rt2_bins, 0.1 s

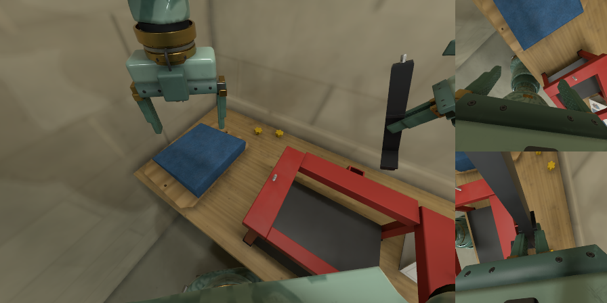R 413 -440 315, 27 31 -91, 75 -66 0, 14. L 410 39 366, 0 0 -100, 0 -100 0, 110. Base. Camera 177 -9 564, 62 -7 -78, -11 -99 0

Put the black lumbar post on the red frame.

0 120 132 136 145 112 128 255 128 128 128 128 128 128 0 128 128 128
